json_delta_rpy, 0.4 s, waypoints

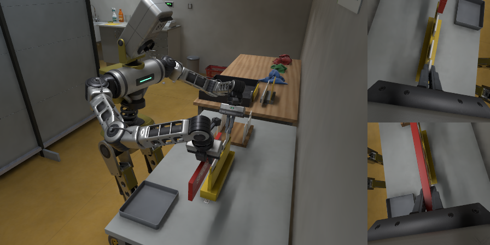R 556 -159 230, -11 47 -87, 97 23 0, 14. L 485 141 184, 11 -49 -86, -97 -22 0, 4. Base. Camera 922 -807 777, -52 71 -47, 81 59 1

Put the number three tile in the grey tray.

{"right": {"position": {"x": -0.1, "y": 0.0, "z": 0.7}, "grip": 0.00}, "left": {"position": {"x": -17.5, "y": -12.9, "z": 63.4}, "rotation": {"roll": -0.6, "pitch": -1.7, "yaw": -2.5}, "grip": 0.00}}
